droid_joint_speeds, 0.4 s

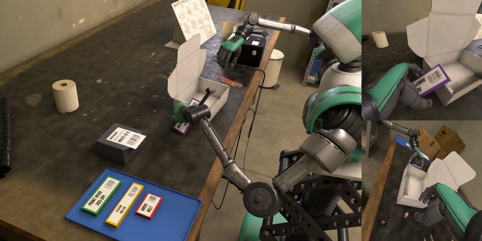R joints 82 83 -66 105 120 -65 -45, 473 -296 149, 6 11 -99, 46 88 12, 33, tips 15 23 125, 21 71 125, 4 71 125, -13 72 121, -27 73 109. L joints 42 36 -35 105 61 -55 36, 544 34 57, -9 -63 -77, -97 25 -9, 72, tips 15 -3 124, 24 -91 125, 6 -91 126, -10 -40 66, -21 -39 60. Torso joints 223. Base. Camera 259 981 748, 26 -77 -59, -93 -35 5

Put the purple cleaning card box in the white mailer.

[0.00, 0.00, 0.00, 0.00, 0.00, 0.00, 0.00, 0.65, 0.000, 0.000, 0.000, 0.000, 0.000, 0.000, 0.000, 0.000, 0.000, 0.000, 0.000, 0.000, 0.000, 0.000, 0.000, 0.00, 0.00, 0.00, 0.00, 0.00, 0.00, 0.00, 0.43, 0.000, -0.028, 0.000, 0.000, 0.026, 0.000, 0.000, 0.026, 0.000, 0.000, 0.000, 0.000, 0.000, 0.000, 0.000, 0.000, 0.000, 0.000, 0.000]
